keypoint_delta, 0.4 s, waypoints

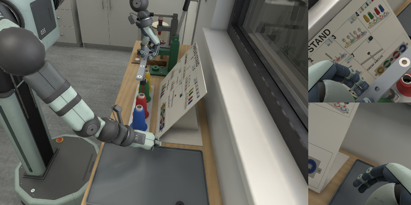R 15 590 513, 14 86 49, 98 -7 -16, 39, tips 12 14 104, 20 65 105, 5 65 105, -8 34 55. L -7 409 810, -32 94 -15, -95 -30 11, 11, tips 13 -28 104, 19 -52 104, 5 -52 104, -8 -36 47. Base. Camera 1430, 4 62 78, 100 -7 0

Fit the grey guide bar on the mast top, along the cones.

R500500499504500500495500502t500500500i500500501m500500500r500499500 L499508498512504500490497502t501486494i499505498m500506498r500500500 B500500500
